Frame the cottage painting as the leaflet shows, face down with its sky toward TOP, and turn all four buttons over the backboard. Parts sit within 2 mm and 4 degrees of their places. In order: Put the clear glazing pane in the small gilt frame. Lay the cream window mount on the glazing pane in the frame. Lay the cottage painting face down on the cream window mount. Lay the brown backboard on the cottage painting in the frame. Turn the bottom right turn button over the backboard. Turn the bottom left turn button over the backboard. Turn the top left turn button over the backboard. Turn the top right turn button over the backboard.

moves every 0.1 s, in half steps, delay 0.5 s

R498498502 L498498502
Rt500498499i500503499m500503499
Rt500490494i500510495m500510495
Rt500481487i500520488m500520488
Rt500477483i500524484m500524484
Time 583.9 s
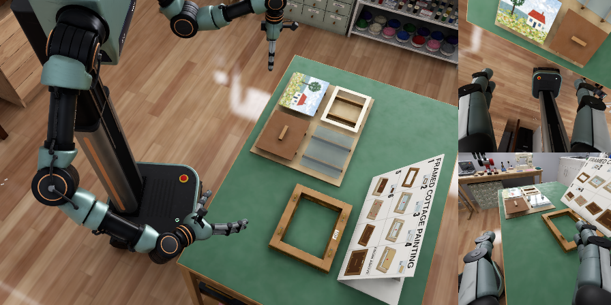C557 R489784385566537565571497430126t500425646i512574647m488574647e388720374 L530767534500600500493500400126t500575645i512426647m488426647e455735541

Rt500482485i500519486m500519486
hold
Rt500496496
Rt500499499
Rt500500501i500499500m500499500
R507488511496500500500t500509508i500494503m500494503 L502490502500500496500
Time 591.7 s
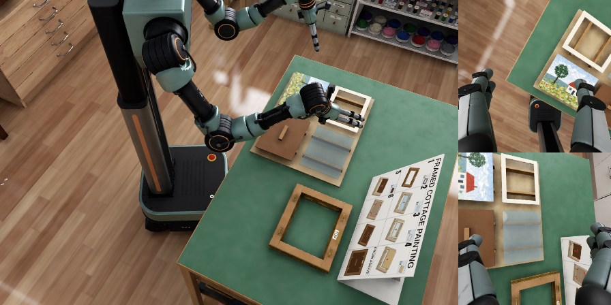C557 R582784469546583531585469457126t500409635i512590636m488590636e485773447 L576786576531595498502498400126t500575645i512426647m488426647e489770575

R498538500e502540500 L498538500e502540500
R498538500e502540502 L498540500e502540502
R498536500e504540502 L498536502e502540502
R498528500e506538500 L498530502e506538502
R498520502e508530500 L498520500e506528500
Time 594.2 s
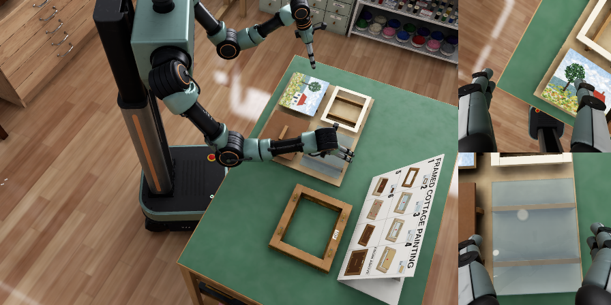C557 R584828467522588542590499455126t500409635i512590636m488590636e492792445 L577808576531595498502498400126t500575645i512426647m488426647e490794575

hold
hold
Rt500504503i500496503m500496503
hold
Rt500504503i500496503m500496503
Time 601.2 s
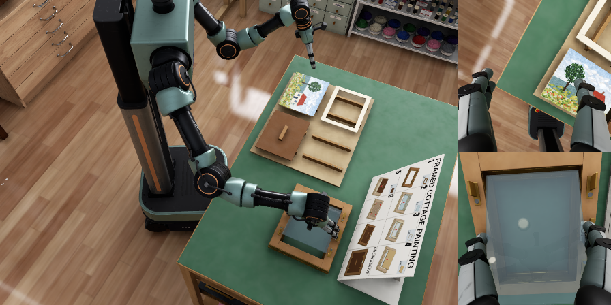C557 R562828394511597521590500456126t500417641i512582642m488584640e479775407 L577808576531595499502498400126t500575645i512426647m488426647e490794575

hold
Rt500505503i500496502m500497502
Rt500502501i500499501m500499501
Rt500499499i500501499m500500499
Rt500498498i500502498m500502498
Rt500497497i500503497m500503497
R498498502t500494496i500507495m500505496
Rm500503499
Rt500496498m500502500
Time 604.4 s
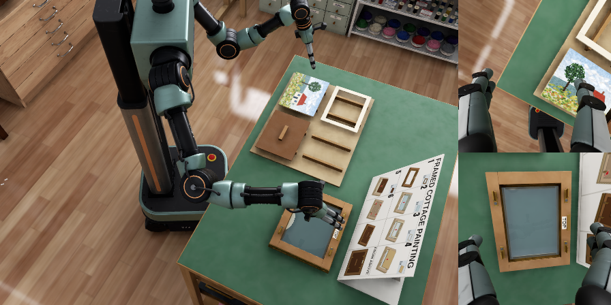C557 R560810393521596520589490456126t500409635i512590636m488590636e471767397 L576808576531595498502498400126t500575645i512426647m488426647e490794575

R536496602506500498500
R538496604506500496500
R536498604506500496500
R536498604506500496500
R536498602506498498500
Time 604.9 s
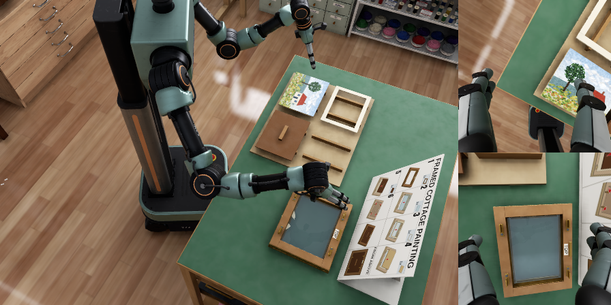C557 R568810413523594524589489456126t500409635i512590636m488590636e478776406 L576808576531595499502498400126t500575645i512426647m488426647e490794575

R536496604506498498500
R536496604506500496500
R536498602504500496500
R536498604504500496500
R538496604506500496500
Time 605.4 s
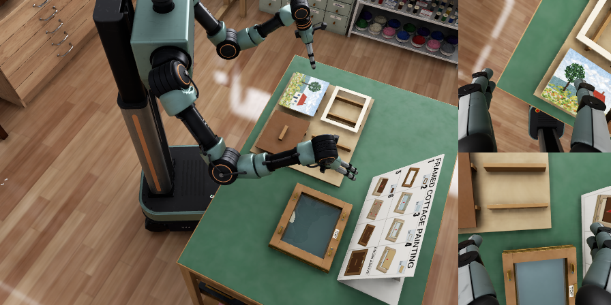C557 R579810440526592529589489455126t500409635i512590636m488590636e490786426 L576808576531595499502498400126t500575645i512426647m488426647e490794575

R536498600506500496500
R536498600506500496500
R536498602506500496500
R536498602506500496500
R536498602506498496500
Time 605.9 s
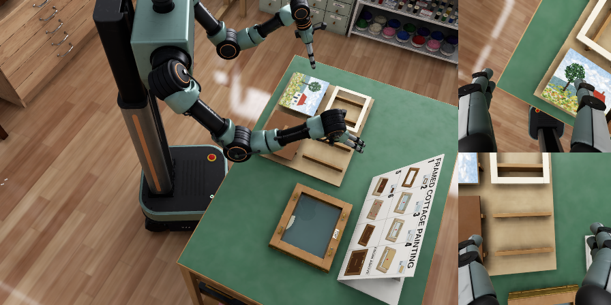C557 R590810468528590534589489456126t500409635i512590636m488590636e500788450 L576808576531595499502498400126t500575645i512426647m488426647e490794575

R534496598506498496500
R530496586
R526498576504500498500
R520498558504500498500
R514498542
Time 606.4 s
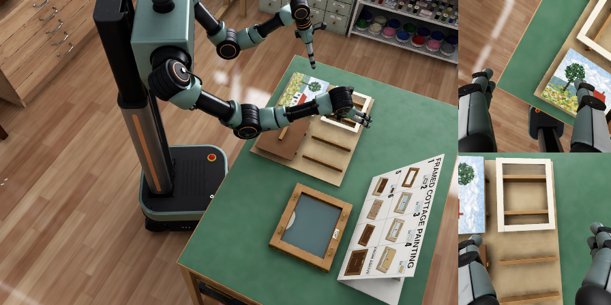C557 R601810495530587539589490455126t500409635i512590636m488590636e507782469 L576808576531595498502498400126t500575645i512426647m488426647e490794575

R506496524502502498500
hold
hold
R498498498
hold
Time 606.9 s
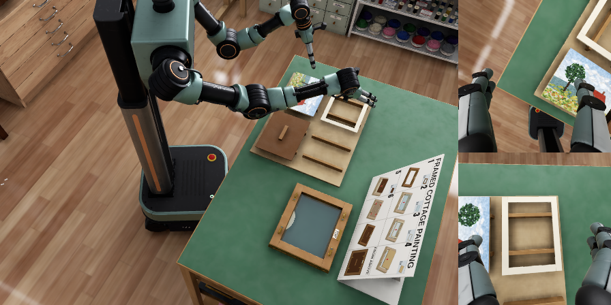C557 R610810518531585543589490456126t500409635i512590636m488590636e513772480 L576808576531595498502498400126t500575645i512426647m488426647e490794575

hold
hold
hold
R496498498
R496498496
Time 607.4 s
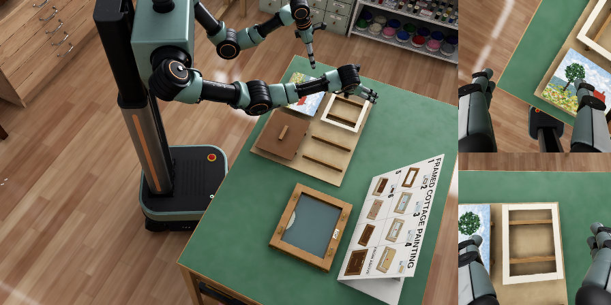C557 R611810521532585543589490455126t500409635i512590636m488590636e514770482 L576808576531595498502498400126t500575645i512426647m488426647e490794575

hold
R498498498
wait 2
R490514490502498502500
R484532482506498504500
R480548474508500506500
R480552474506500508500
R482554480504500508500
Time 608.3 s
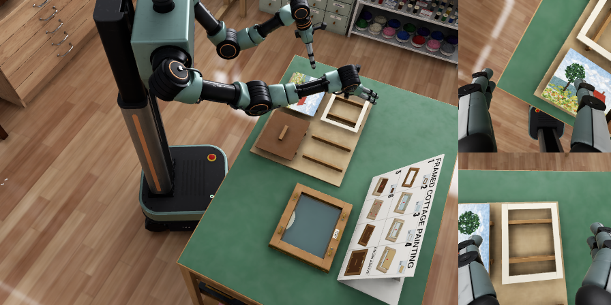C557 R611810520532585543589490455126t500409635i512590636m488590636e514770482 L576808576531595498502498400126t500575645i512426647m488426647e490794575

R490546492502500506500
R494538496500500506500
R498524498
R496514500
hold
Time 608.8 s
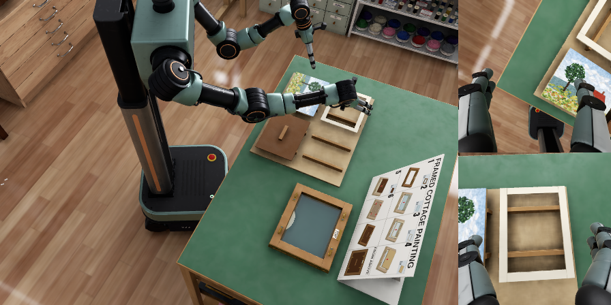C557 R607821515527584547589496455126t500409635i512590636m488590636e512774478 L576808576531595498502498400126t500575645i512426647m488426647e490794575

hold
hold
hold
hold
Rt500503503i500496503m500496503
